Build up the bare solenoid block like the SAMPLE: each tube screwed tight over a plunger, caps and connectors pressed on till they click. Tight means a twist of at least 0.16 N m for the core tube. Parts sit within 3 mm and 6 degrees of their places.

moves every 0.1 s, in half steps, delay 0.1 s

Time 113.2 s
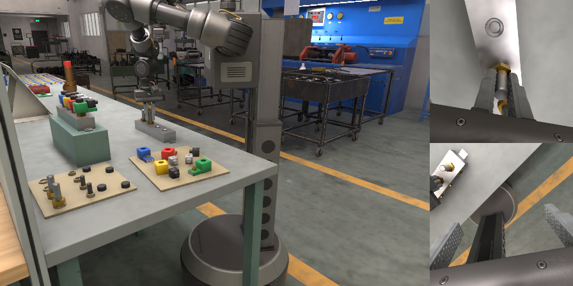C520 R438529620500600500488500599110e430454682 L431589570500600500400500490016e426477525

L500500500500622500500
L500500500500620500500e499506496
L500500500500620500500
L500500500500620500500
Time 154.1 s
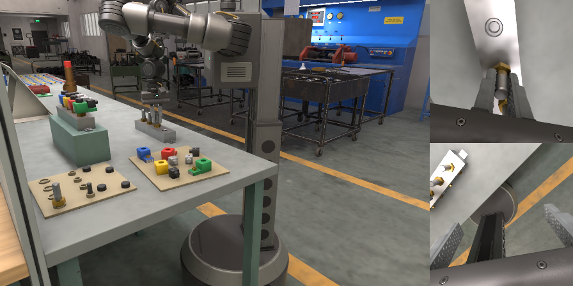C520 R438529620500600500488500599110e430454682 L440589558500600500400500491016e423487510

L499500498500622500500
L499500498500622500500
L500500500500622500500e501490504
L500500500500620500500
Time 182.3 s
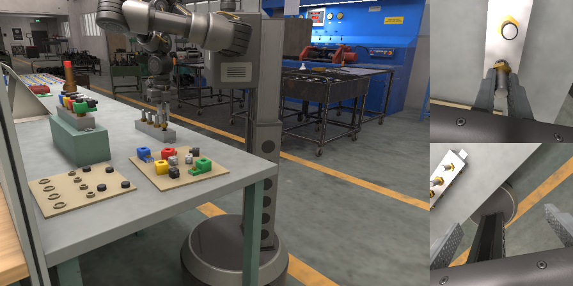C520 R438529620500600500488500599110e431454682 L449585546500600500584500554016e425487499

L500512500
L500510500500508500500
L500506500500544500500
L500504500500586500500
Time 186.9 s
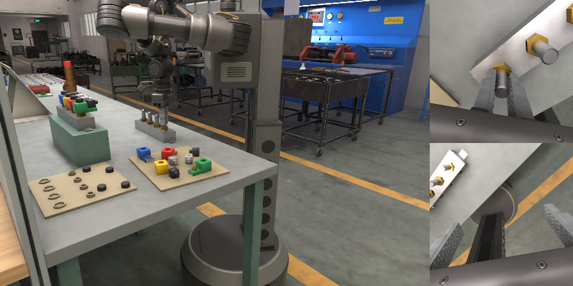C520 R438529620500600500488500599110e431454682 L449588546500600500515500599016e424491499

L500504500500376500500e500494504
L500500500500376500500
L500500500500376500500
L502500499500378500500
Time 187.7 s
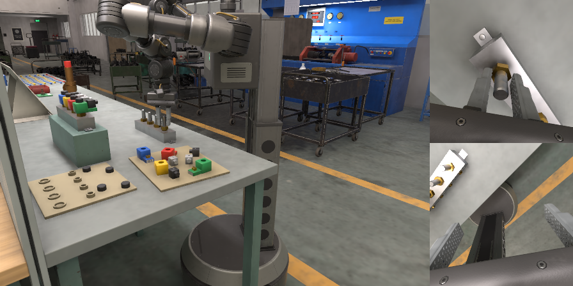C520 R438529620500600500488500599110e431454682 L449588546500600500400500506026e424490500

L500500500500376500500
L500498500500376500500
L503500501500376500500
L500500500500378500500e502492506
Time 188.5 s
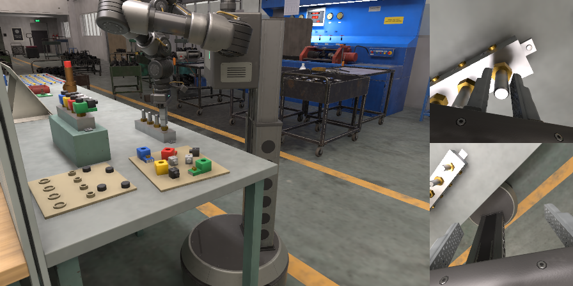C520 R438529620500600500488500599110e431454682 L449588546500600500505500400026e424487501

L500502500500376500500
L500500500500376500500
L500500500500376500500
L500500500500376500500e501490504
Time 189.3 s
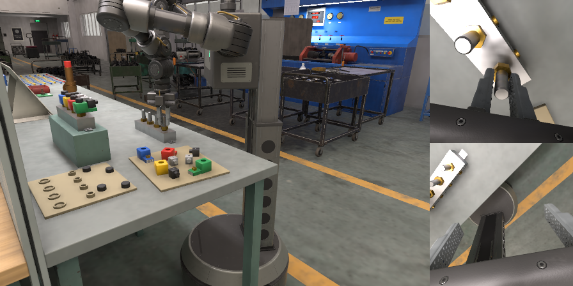C520 R438529620500600500488500599110e431454682 L449588546500600500597500478016e425485502

L500500500500624500500e499504498
L500500500500624500500
L500500500500622500500
L500500500500624500500e499504498
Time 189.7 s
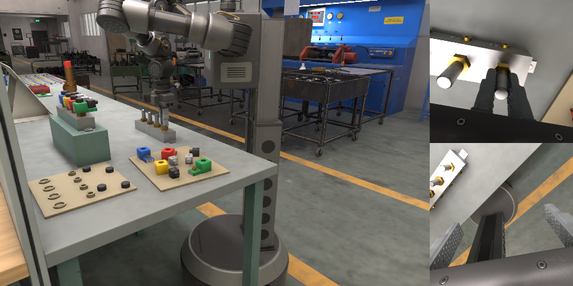C520 R438529620500600500488500599110e431454682 L449588546500600500550500414016e424486501

L500500500500624500500
L500500500500624500500
L500500500500624500500
L500500500500624500500e500504500
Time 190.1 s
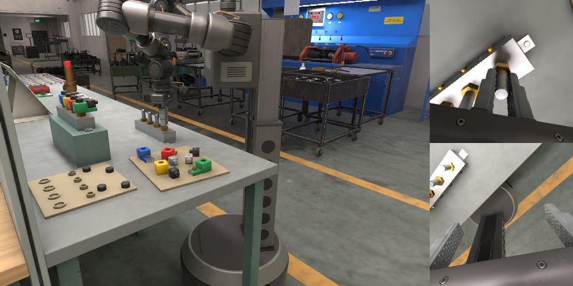C520 R438529620500600500488500599110e430454682 L449588546500600500470500405016e424487501

L500500500500624500500
L500500500500622500500
L500500500500624500500
L500500500500624500500e499504496
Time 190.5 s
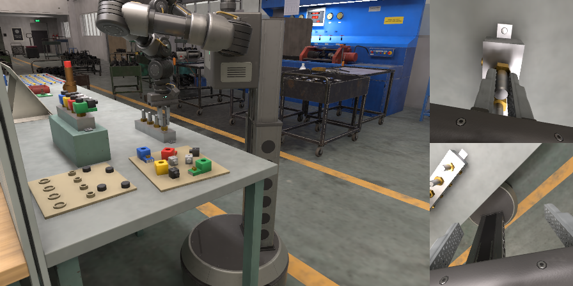C520 R438529620500600500488500599110e431454682 L449588546500600500409500459016e424489500

L500500500500624500500
L500500500500624500500
L500500500500622500500e499504496
L500500500500622500500
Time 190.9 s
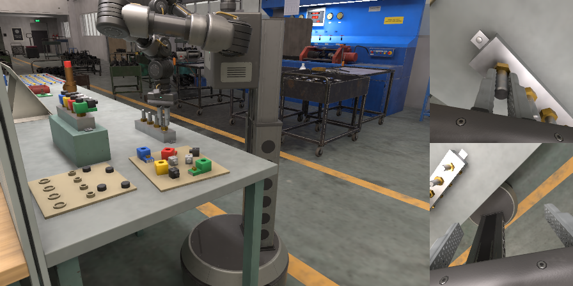C520 R438529620500600500488500599110e431454682 L449588546500600500408500540016e424490500

L500500500500624500500
L500500500500624500500e499504498
L500500500500624500500
L500500500500624500500
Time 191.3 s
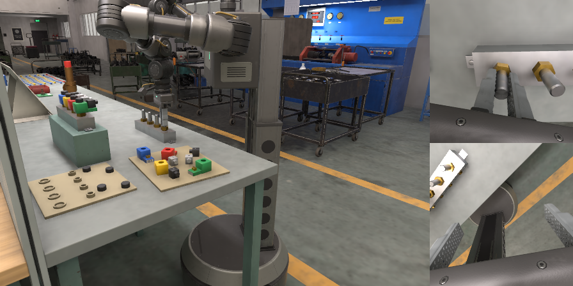C520 R438529620500600500488500599110e430454682 L449588546500600500468500595016e424491499

L500500500500616500500
L500500500500576500500
L500500500500532500500
hold
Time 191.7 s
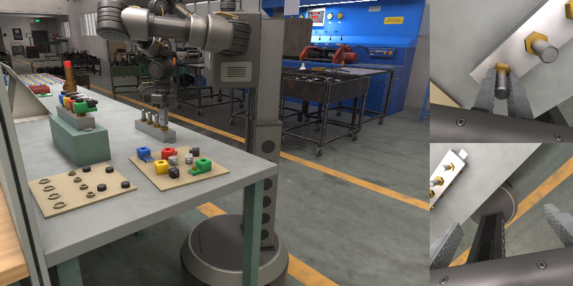C520 R438529620500600500488500599110e430454682 L449589546500600500532500595016e424493499

hold
L500500500500454500510e500492500
L500500500500408500500
L500500500500378500500
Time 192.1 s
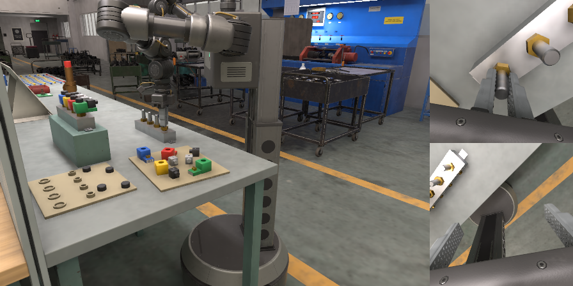C520 R438529620500600500488500599110e430454682 L449589546500600500515500599016e424493499

L500500500500376500500e499494498
L500500500500376500500
L500500500500376500500e500488506
L500500500500376500500
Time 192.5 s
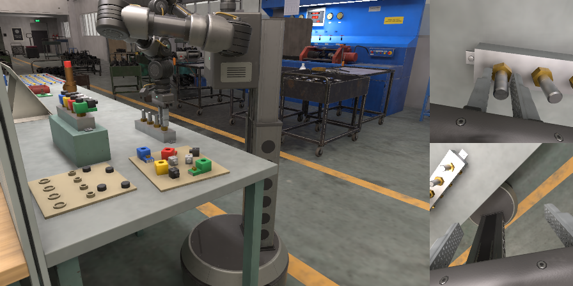C520 R438529620500600500488500599110e431454682 L449589546500600500437500578026e424491499

L500500500501376502500
L502500499501378502500
L502500499500378500500e501490502
L500498500500376500500
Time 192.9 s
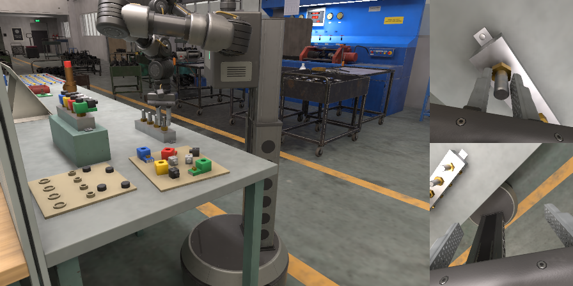C520 R438529620500600500488500599110e430454682 L449589546500600500400500495026e424490500

L500498500500376500500
L500500500500376500500
L500500500500376500500e501492502
L500500500500378500500
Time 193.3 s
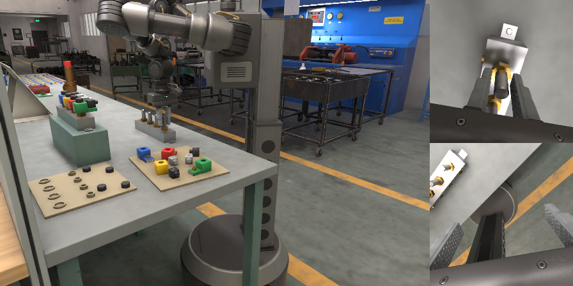C520 R438529620500600500488500599110e431454682 L449589546500600500437500422026e424489500

L500500500500378500500
L500500500500376500500e501494502
L500500500500376500500
L500500500500378500500
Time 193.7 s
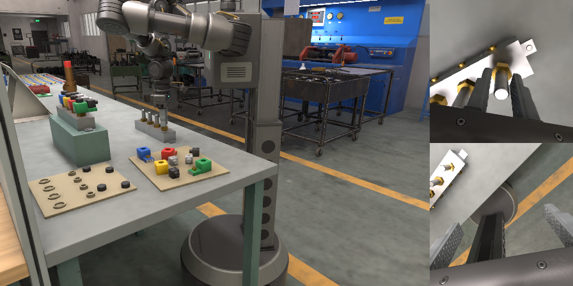C520 R438529620500600500488500599110e431454682 L449589546500600500505500400026e424488501

L502500499500378500500e501492508
L502500499500376500500
L500498500500376500500
L500500500500376500500
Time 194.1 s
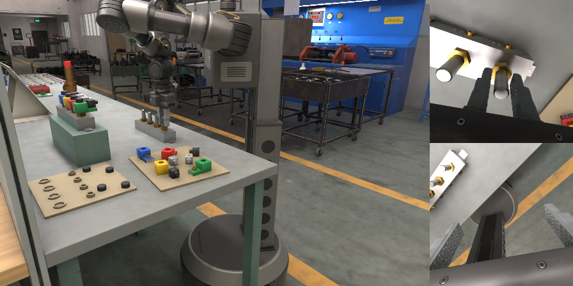C520 R438529620500600500488500599110e430454682 L449589546500600500584500445026e424486501

L500500500500392500474e501492504
L500500500500470500500
L500500500500556500500
L500500500500610500500
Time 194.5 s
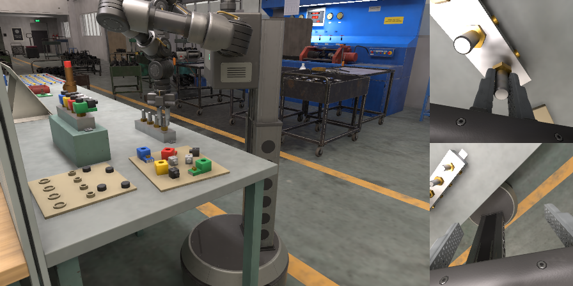C520 R438529620500600500488500599110e431454682 L449589546500600500598500478016e425485502

L500500500500624500500e499504498
L500500500500624500500
L500500500500624500500
L500500500500624500500
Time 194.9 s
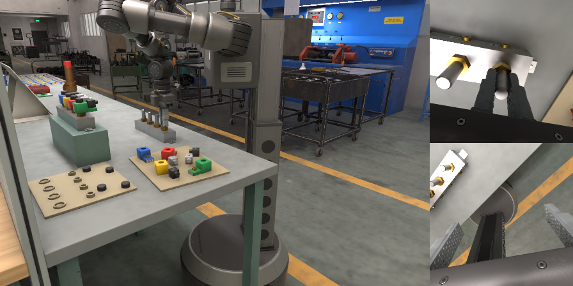C520 R438529620500600500488500599110e431454682 L449589546500600500540500409016e424487501

L500500500500622500500e500502500
L500500500500624500500
L500500500500624500500
L500500500500624500500
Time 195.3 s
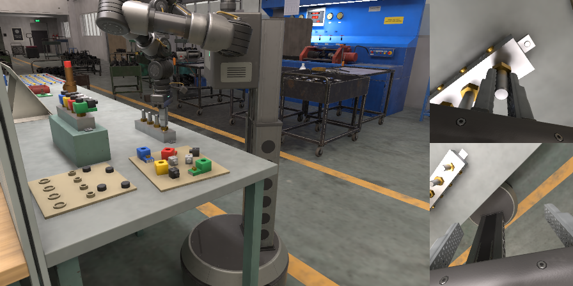C520 R438529620500600500488500599110e431454682 L449589546500600500470500405016e424488501

L500500500500624500500e499504498
L500500500500622500500
L500500500500624500500
L499500498500624500500
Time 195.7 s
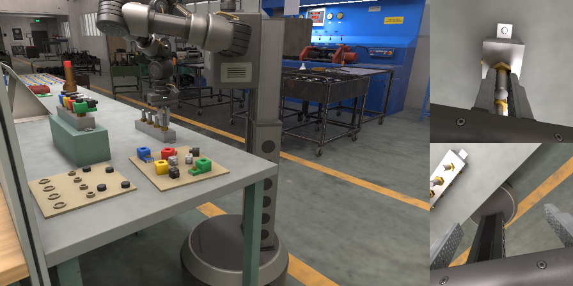C520 R438529620500600500488500599110e431454682 L449589546500600500405500469016e424490500

L499500498500624500500e499502498
L499500498500622500500
L499500498500624500500
L499500498500622500500
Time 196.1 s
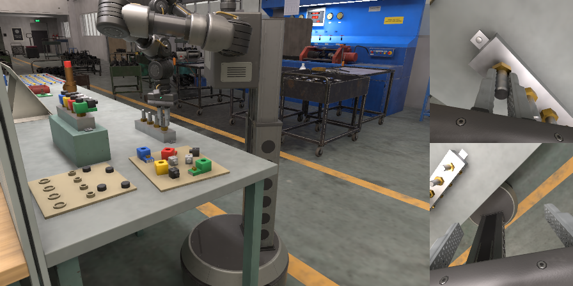C520 R438529621500600500488500599110e430454682 L449589546500600500413500549016e424491499

L499500498500624500500e500500500
L499500498500624500500
L499500498500624500500
L499500498500624500500
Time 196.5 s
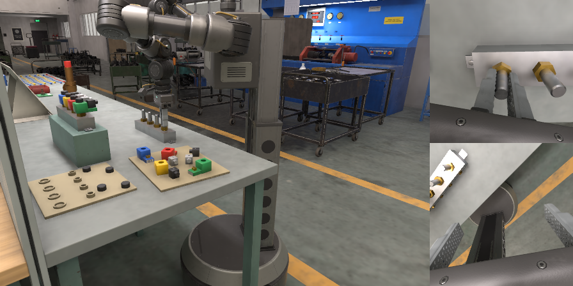C520 R438529621500600500488500599110e431454682 L449589546500600500468500595016e424491500

L500500500500616500500
L500500500500578500500
hold
L500500500500506500500
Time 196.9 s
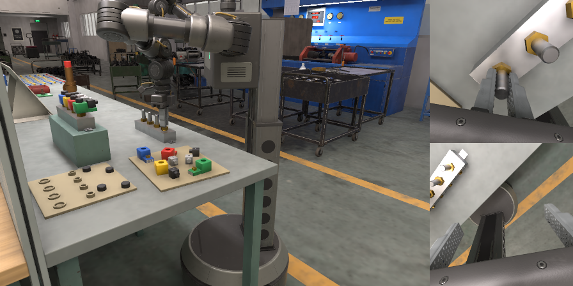C520 R438529620500600500488500599110e431454682 L449589546500600500532500595016e424493499

hold
hold
L500500500500454500510e500490504
L500500500500406500500
L500500500500378500500
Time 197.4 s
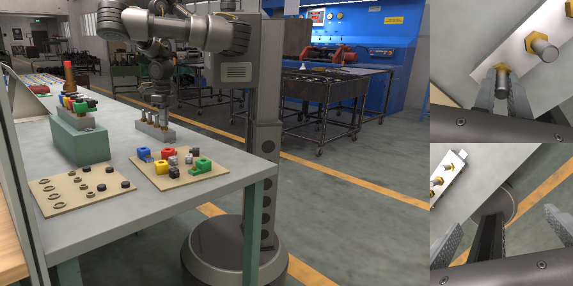C520 R438529620500600500488500599110e430454682 L449589546500600500515500599016e424492499

L500500500500378500500
L500498500500378500500e501490504
L500498500500376500500
L500500500500376500500
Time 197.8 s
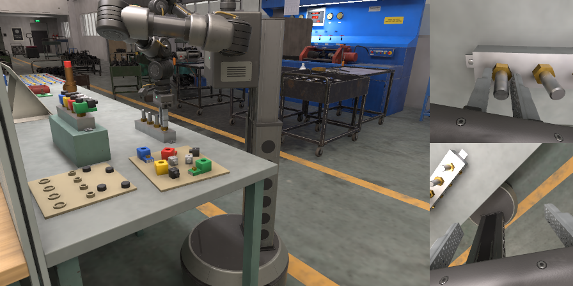C520 R438529620500600500488500599110e430454682 L449589546500600500445500584026e424492499

L500500500500376500500e500492500
L500500500500376500500
L500500500501376502500
L502500499501376502500e500494500
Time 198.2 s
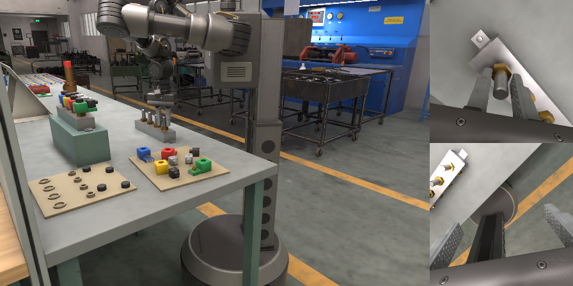C520 R438529620500600500488500599110e430454682 L449589546500600500400500505026e424490500

L502500499500378500500
L500498500500378500500
L500500500500376500500e500492506
L500500500500376500500
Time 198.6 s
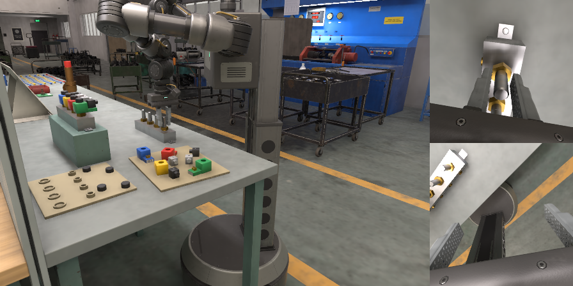C520 R438529620500600500488500599110e431454682 L449589546500600500422500437026e424489500

L500500500500378500500
L500500500500378500500
L500500500500378500500e501490504
L500500500500376500500
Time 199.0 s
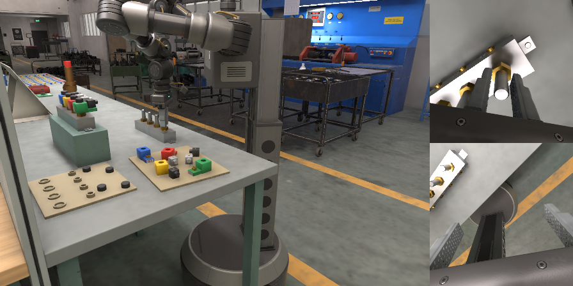C520 R438529620500600500488500599110e430454682 L449589546500600500494500400026e424488501

L500498500500378500500
L500498500500376500500
L500500500500376500500e500492506
L500500500500378500500
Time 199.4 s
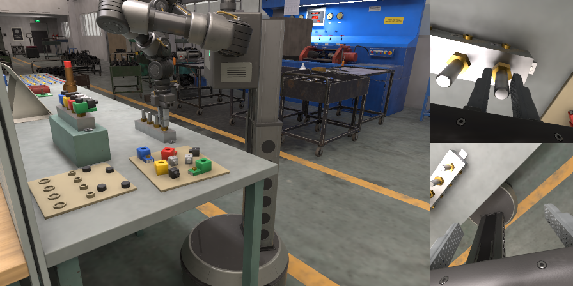C520 R438529620500600500488500599110e431454682 L449589546500600500570500429026e424487501

L500500500500394500474
L500500500500470500500
L502500499500556500500e500500500
L500500500500610500500
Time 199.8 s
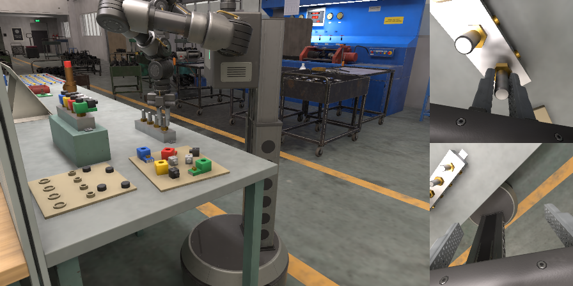C520 R438529620500600500488500599110e430454682 L449589546500600500597500477016e424486502

L500500500500622500500
L500500500500622500500
L500500500500624500500e500504500
L500500500500624500500
